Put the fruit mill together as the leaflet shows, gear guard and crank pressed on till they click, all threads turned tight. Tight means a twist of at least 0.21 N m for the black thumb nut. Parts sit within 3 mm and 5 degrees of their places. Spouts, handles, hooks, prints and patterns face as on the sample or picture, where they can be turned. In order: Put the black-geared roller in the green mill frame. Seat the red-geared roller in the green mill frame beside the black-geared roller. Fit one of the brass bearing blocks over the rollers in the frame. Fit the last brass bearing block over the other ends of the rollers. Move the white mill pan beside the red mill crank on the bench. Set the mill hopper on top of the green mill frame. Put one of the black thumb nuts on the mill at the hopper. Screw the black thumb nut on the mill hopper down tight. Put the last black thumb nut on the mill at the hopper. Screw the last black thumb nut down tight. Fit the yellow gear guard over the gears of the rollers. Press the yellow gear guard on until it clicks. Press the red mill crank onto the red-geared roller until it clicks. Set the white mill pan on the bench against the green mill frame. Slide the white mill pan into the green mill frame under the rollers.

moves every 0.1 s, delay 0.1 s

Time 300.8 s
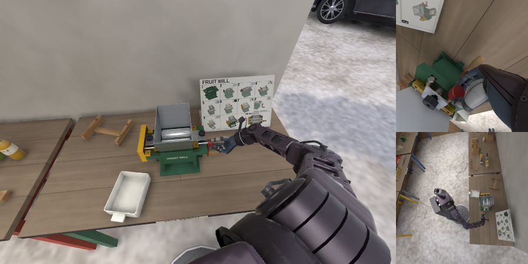C550 R515654363400502501502600507023t513518604i521554605m505553604r492537547l481535542e575596303 E464549

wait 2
R488498498t506548473i496477490m499477488r500500499
R491498498t505543479i497480492m499480491
R495498499t504539483i497482493m499481492
R498498499t504537485i496484494m500482493
R500498500t503535487i493486495m499483493
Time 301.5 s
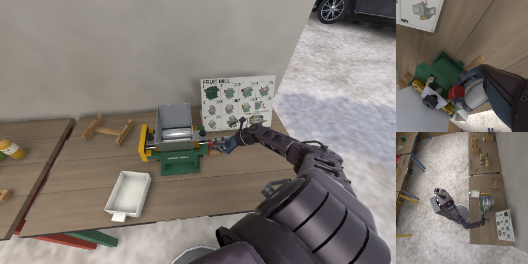C550 R517654363400502500502600507023t513518604i523554605m507554605r492536547l481535542e576596303 E464549

R502498501t503533488
Rt503532488m495483492
R501499500t503530489i498484494
Rt502529490m499483492
Rm501484493
